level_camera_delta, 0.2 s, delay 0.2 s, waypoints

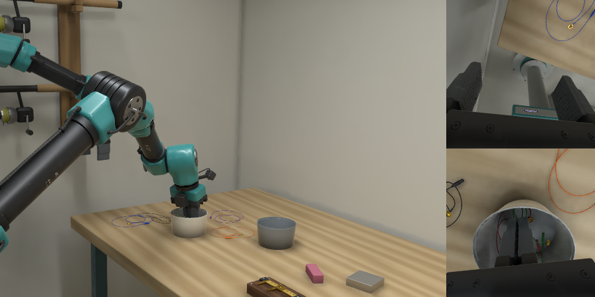R -80 475 1517, 14 96 23, 86 0 -51, 1. L -394 315 1630, 0 100 0, 72 0 -70, 94. Camera 521, 0 17 98, 100 -3 0

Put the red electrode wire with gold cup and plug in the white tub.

R500500500500499500502
